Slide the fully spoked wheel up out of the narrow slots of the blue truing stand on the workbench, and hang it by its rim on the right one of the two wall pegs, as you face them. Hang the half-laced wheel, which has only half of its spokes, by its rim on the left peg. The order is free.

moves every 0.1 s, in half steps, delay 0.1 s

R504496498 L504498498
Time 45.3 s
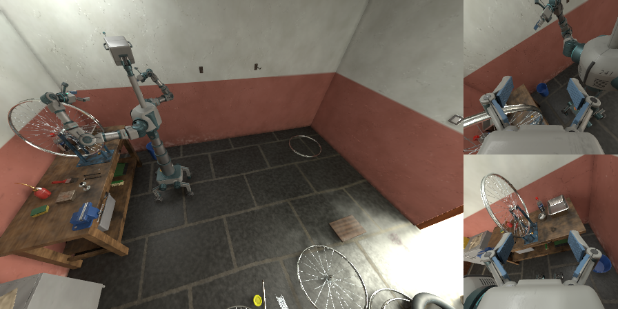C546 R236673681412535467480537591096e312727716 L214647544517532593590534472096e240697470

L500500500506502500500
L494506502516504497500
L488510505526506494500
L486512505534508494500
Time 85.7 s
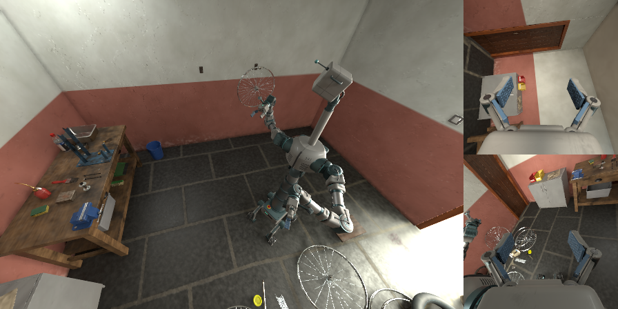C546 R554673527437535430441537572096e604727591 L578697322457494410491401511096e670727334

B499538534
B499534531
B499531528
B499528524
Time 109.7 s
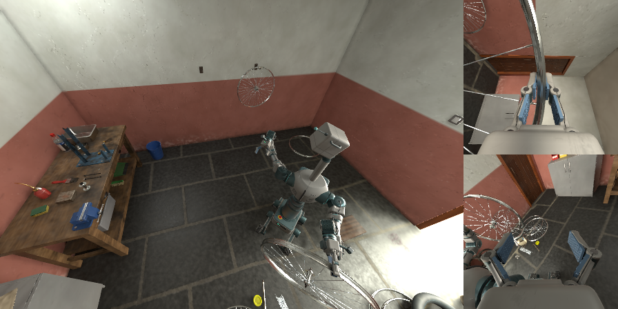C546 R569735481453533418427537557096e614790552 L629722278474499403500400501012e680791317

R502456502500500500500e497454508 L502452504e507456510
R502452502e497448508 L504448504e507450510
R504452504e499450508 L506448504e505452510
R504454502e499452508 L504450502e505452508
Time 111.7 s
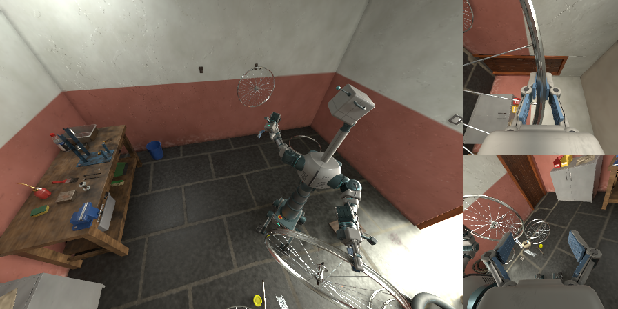C546 R568690480454534418427537557096e615740558 L628678276475501403499400500012e685744324

R504470502e506466502 L504466504e502466502
R504476502e504474502 L504472504e500474502
R504482504e502482502 L504480502e500486502
Re504490502
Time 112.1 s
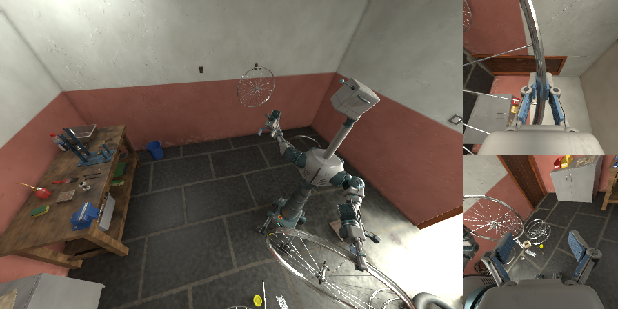C546 R568683480454534418427537557096e617733559 L628673276475501403499400500012e686738325

R504494502
hold
hold
hold
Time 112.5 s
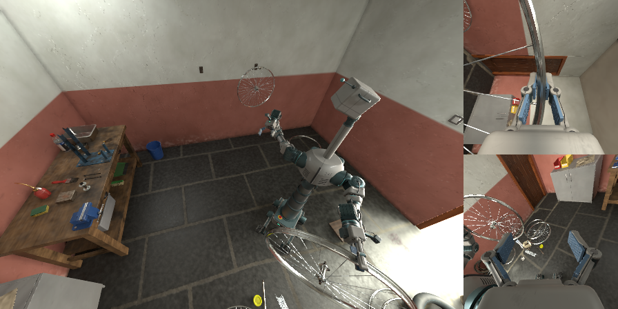C546 R568683480454535418427537557096e618732559 L628672276475501403499400500012e686737325

hold
B502498498
B504496495
B506493491
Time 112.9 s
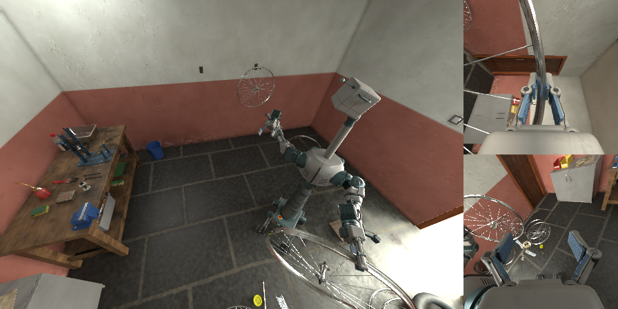C546 R568683480453534419427537558096e617732559 L627672276474501403499400500012e685737325

B509490487
B512487484
R497500508 B515485481
B517483477
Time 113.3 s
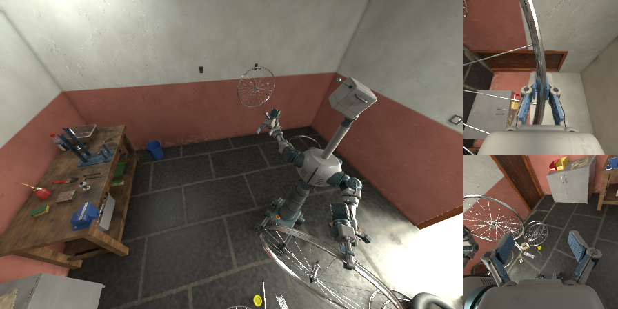C546 R565682483450534420429537560096e616732561 L617672277471501404499400500012e676737324

B519480473
B522477471
B524474467
B526472464
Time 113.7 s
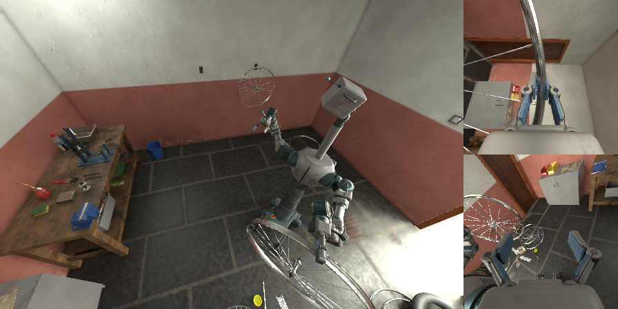C546 R555683492443534425435537566096e614732564 L588672282462501407499400500012e654737324

B529470461
B531467458
B532465455
B534462452
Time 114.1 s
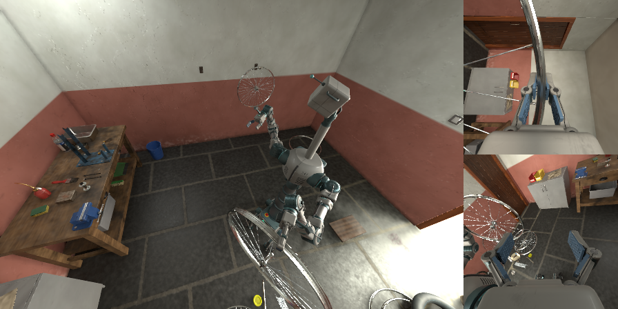C546 R543683505435535433443537574096e610732570 L550672293451501413499400500012e623737326

B536460449
B538458447
B539457445
B541454442
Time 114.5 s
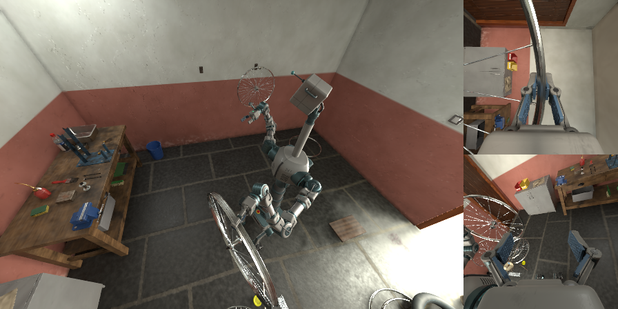C546 R531683525425535444456537582096e607732577 L505672314438501421499400500012e583737335

B542453441
B544451439
B545449436
B546448434
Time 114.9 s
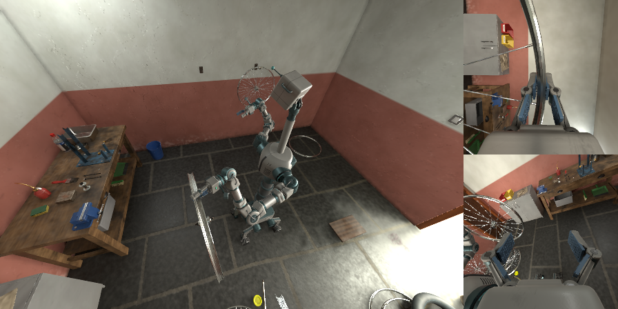C546 R520683549416535458471537588096e605732587 L457672346425500434499400501012e538737353

B547447433
B548446432
B548445432
B549444430
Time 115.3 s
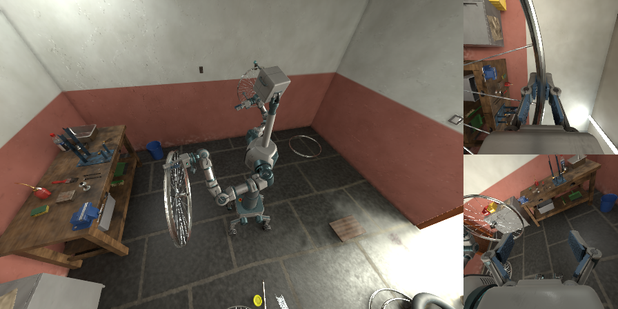C546 R514683578409535476490537592096e605732598 L410672393413500450499400501012e491737382

B550443429
B549444430
B550442428
B550442427
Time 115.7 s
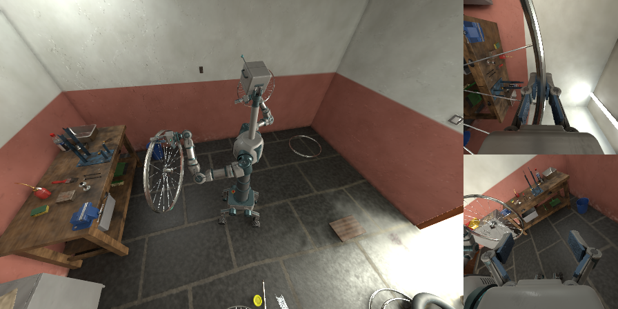C546 R514683610406535496510537592096e607732609 L373672451405500470499400501012e450737423

B550442428
B550443429
B550443429
B549444429
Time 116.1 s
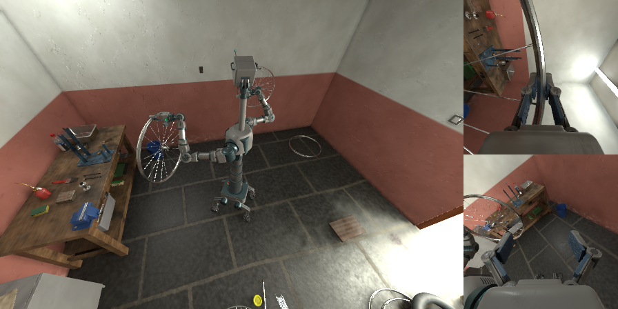C546 R521683641408535517530537588096e612732621 L349672517400500492500400501012e418737473

B549445430
B549444430
B548445432
B547446433
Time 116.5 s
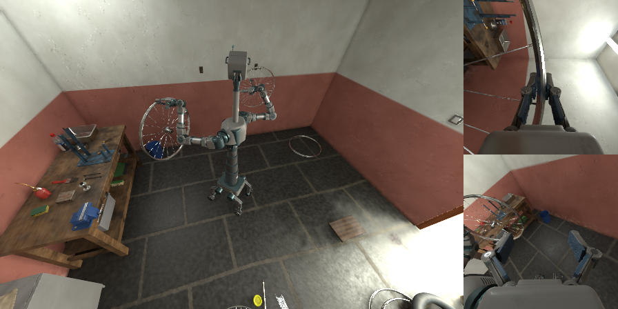C546 R532683666412535533545537581096e619732630 L340672576401500510500400501012e398737526

B546448434
B546449435
B545450437
B543451439
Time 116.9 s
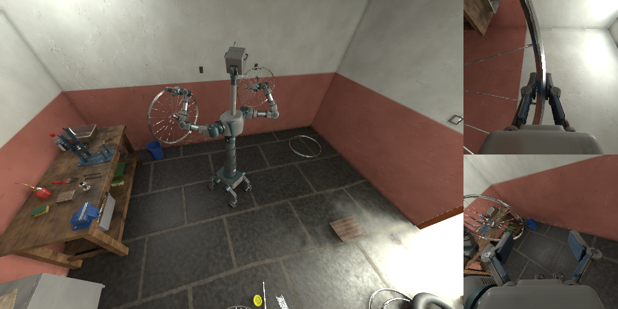C546 R552683693422535552562537569096e627732637 L344672648405500532500400501012e389737580

B541453441
B540456444
B539457445
L503490492500502498500 B537459448
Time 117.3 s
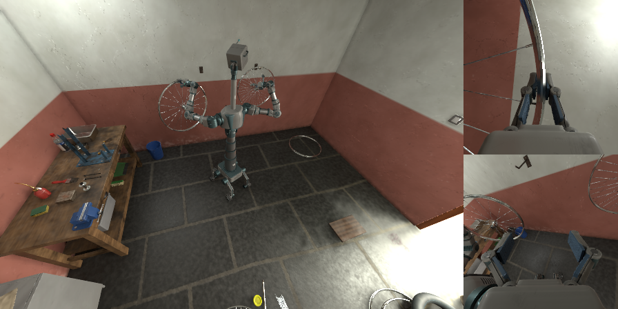C546 R569683709431535564572537558096e635732643 L357672697411500546500400501012e391737629

B535461451
B534463453
B531466456
B529468459
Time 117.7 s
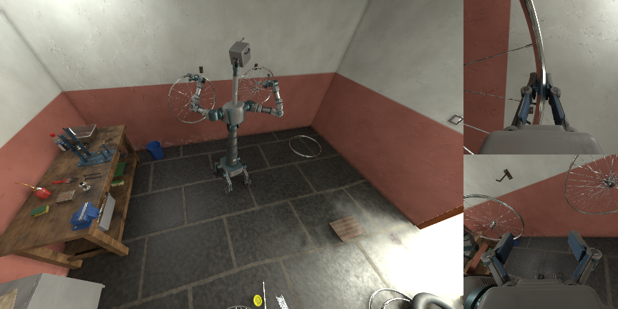C546 R590683723443535574581537545096e643732646 L379672746421500561500400500012e400737669

B527470462
B525473465
B523476469
L499492492 B521479472
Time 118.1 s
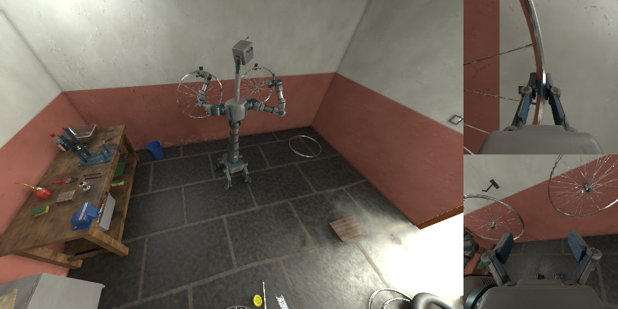C546 R605683730451535580586537536096e649732647 L398672777428501570500400501012e410737699

B519481475
L497492492498500500500 B516483478
B513486481
B511489485
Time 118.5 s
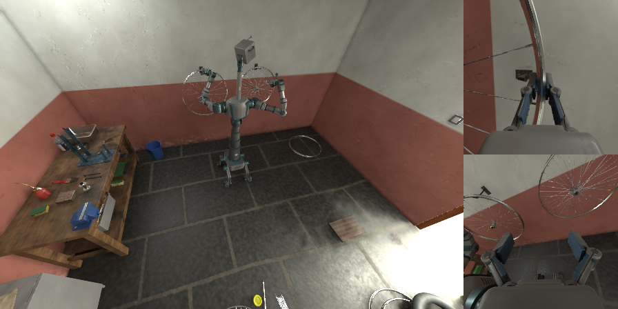C546 R614683733457535584588537529096e653732648 L412672796434501575500400501012e419737718

B509491489
B506494493
B502497496
L497492492498500502500
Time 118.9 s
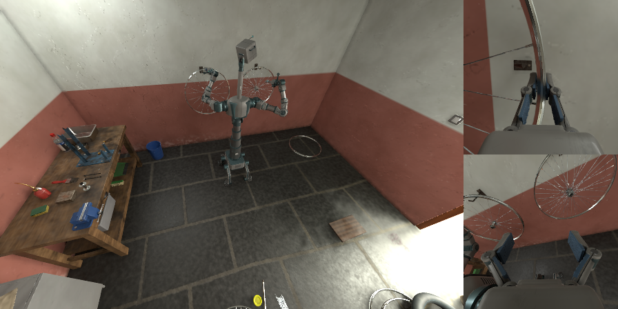C546 R619683735460535585589537527096e655732648 L418672803436501577500400501012e424737727

hold
hold
hold
hold
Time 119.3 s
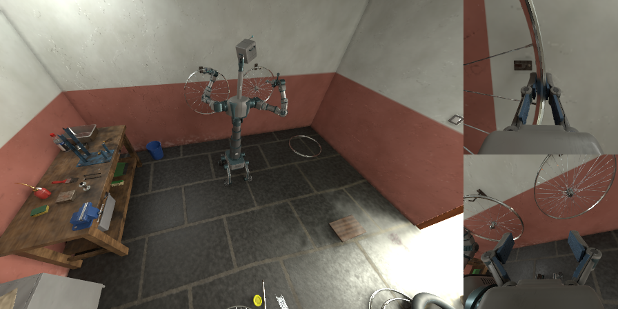C546 R619683734460534585589537527096e655732648 L418672802436501577501400502012e424737727

L506492496502500498500
hold
hold
hold
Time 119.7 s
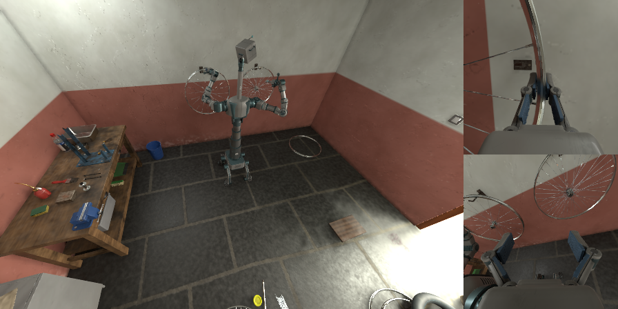C546 R619683734460534585589537527096e655732648 L418672803436501577500400501012e424737727

hold
L496500506499502508500
L493508522497506514500
L489510539497506518500
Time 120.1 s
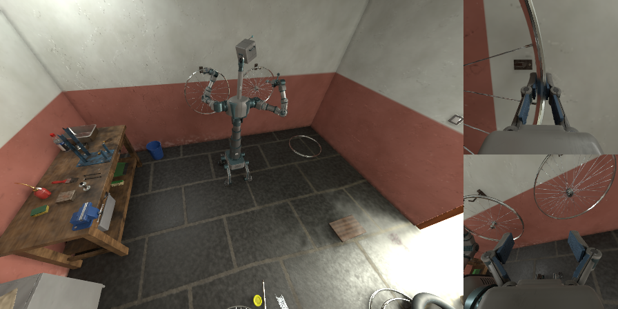C546 R619683734460534585589537527096e655732648 L418673805437499578503400502012e424738727

L483506549495504516500
L483502553495502508500
L485496551496502502500
L487496549
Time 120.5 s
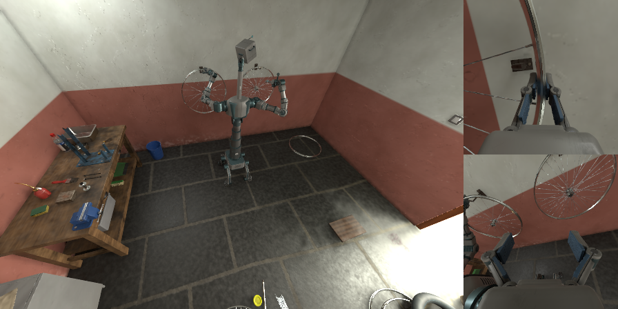C546 R619683734460535585589537527096e655732648 L415676815440494580514401503012e423739726

L487498547
L489504543
L488510537
L490512535
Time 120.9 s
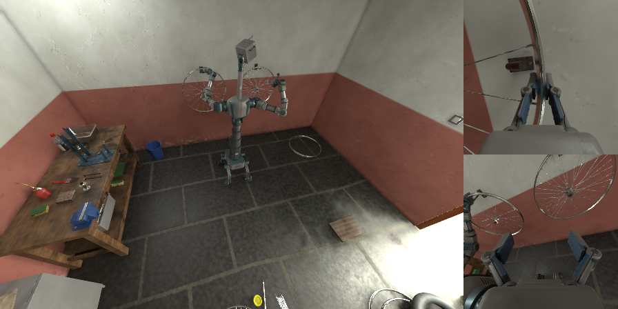C546 R619683734460535585589537527096e655732648 L412679829440495580512401503012e427736729

L490512531
L491510523
L495510514
L499510508
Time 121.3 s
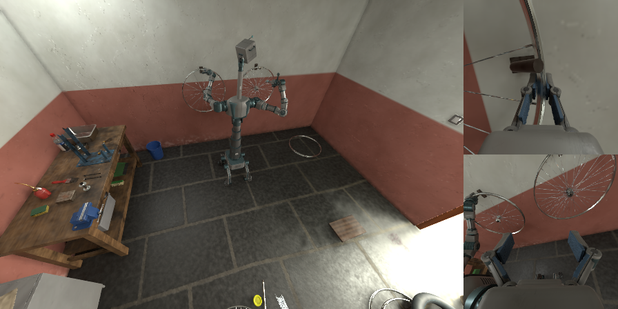C546 R619683734460535585589537527096e655732648 L409683836440495580512401503012e430735731

L498508504
L498508504
L498506502
L498502498498500504500
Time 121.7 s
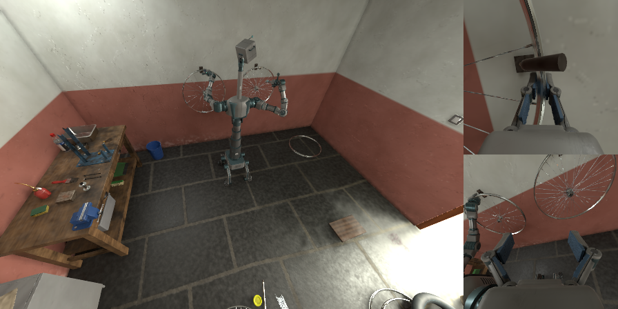C546 R619683734460535585589537527096e655732648 L409687839440496580512401503012e431736731

hold
hold
hold
L498502498502500500526
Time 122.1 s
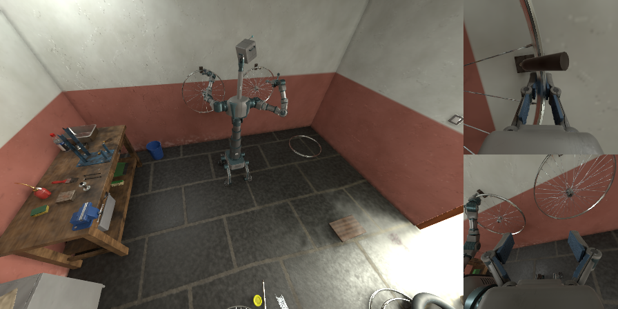C546 R619683734460534585589537527096e655732648 L409688839440495580514401504012e430736731

L500502496502500500500
hold
hold
L496500498
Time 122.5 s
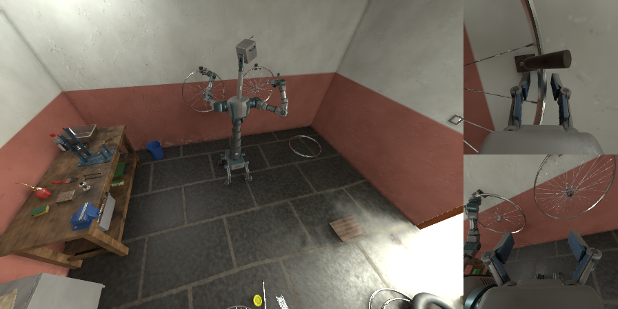C546 R619683734460534585589537527096e655732648 L409688839440494580514401503039e431736731

hold
L500496494
L511496479
L522500464
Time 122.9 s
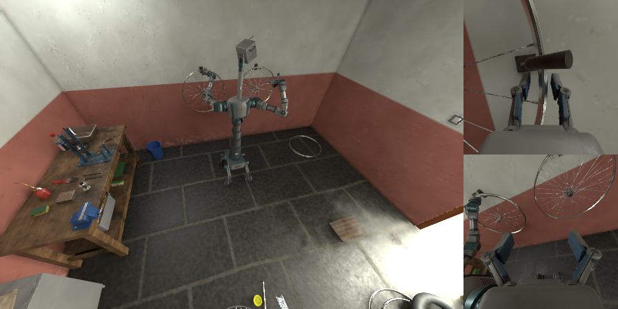C546 R619683734460534585589537527096e655732648 L409688838440494580514401503039e431736731

L535502448
L542502435500500498513
L539506423
L532512414500498500533
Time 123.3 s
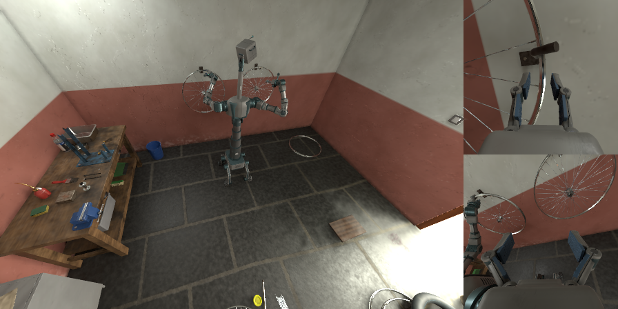C546 R619683734460534585589537527096e655732648 L417689827440495580513401504041e428743728

L524516406
L516518403500500500525
L512518405
L510518415500498498517
